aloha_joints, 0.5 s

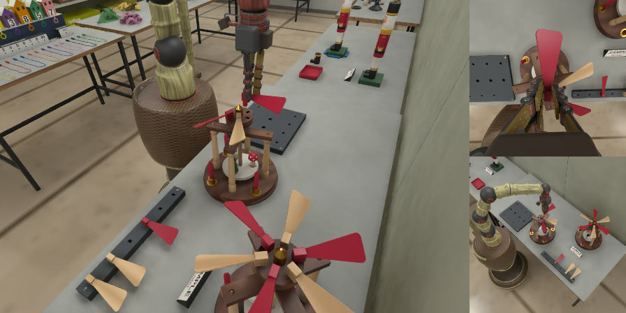R joints 25 2 20 88 -1 71 -25, 509 -228 358, -3 -1 -100, 1 -100 1, 15. Torso joints 194. Base. Camera 814 -846 726, -38 65 -66, 87 48 -3
[0.437, 0.027, 0.356, 1.527, -0.020, 1.246, -0.439, 0.11, 0.194, 0.000, 0.000, 0.000]

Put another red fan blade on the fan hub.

[0.417, 0.021, 0.399, 1.577, -0.010, 1.157, -0.420, 0.00, 0.194, 0.000, 0.000, 0.000]
